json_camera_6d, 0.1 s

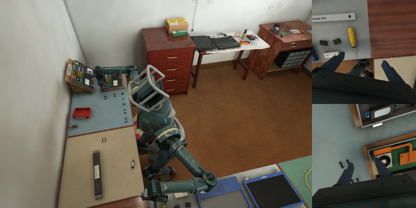R -515 -159 1699, -1 65 76, -18 -75 64, 61. L -8 534 978, 1 66 75, -99 -8 8, 110. Base. Camera 1228, 0 -66 -75
{"right": {"position": [-0.515, -0.159, 1.699], "rotation": [-0.984, 0.127, -0.126, -0.178, -0.745, 0.642], "gripper": 0.061}, "left": {"position": [-0.008, 0.534, 0.978], "rotation": [-0.116, 0.749, -0.652, -0.993, -0.081, 0.084], "gripper": 0.110}, "base": [0.000, 0.000, 0.000]}

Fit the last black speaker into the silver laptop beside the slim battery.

{"right": {"position": [-0.507, -0.112, 1.658], "rotation": [-0.987, 0.119, -0.109, -0.161, -0.741, 0.652], "gripper": 0.061}, "left": {"position": [-0.008, 0.534, 0.978], "rotation": [-0.116, 0.749, -0.652, -0.993, -0.081, 0.083], "gripper": 0.110}, "base": [0.000, 0.000, 0.000]}
